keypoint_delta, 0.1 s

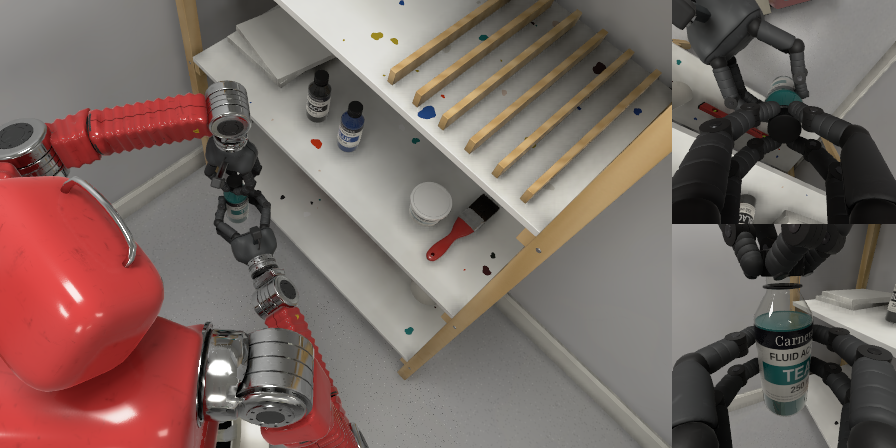R -98 1104 577, -39 2 92, 92 0 39, 43, tips 18 -29 146, 18 30 146, -18 30 146, -18 -29 146. L -98 1024 580, -1 100 -1, -96 0 27, 6, tips 19 11 145, 18 -11 145, -18 -9 145, -18 10 145. Camera 1145, 10 90 43, 99 -11 0

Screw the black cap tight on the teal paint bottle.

R500500500514500505487500494t500526491i500462485m500462485r500537485 L499498500507501498494501502t499488495i500520491m500516492r500483492
